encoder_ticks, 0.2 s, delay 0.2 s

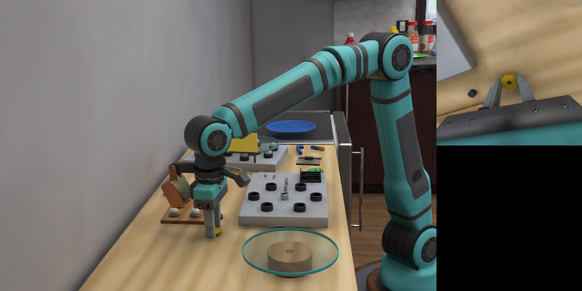R joints -48 9 98 0 73 47, 519 505 874, 0 0 -100, -2 100 0, 33. Camera 142 1534 1392, 31 -91 -28, -95 -31 -6
1504,2155,3161,2047,2874,2582,33

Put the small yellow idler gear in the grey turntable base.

1507,2136,3152,2047,2902,2579,23
